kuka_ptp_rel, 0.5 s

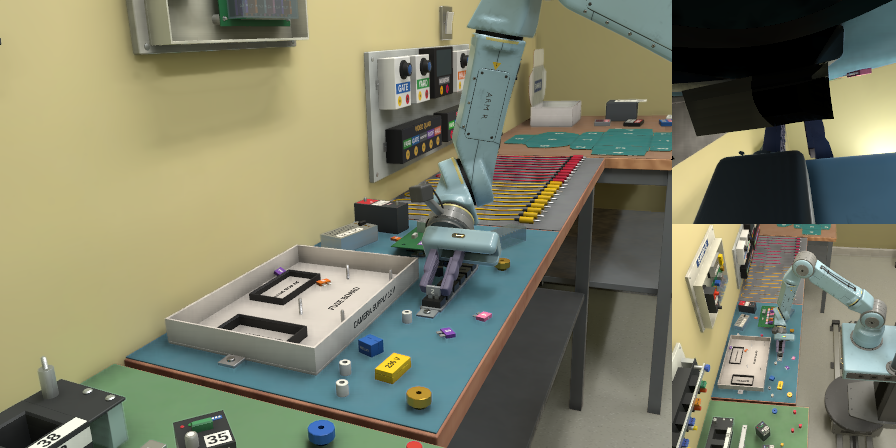R joints 12 53 5 115 55 65 -3, 509 93 25, 1 83 -56, -100 0 -1, 17. Torso joints 521. Base. Camera 230 855 342, 47 -84 -27, -88 -47 -6

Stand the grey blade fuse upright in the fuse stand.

PTP_REL {A1 0.04, A2 0.12, A3 0.00, A4 0.07, A5 0.09, A6 -0.07, A7 -0.19}
GRIP(27.7)
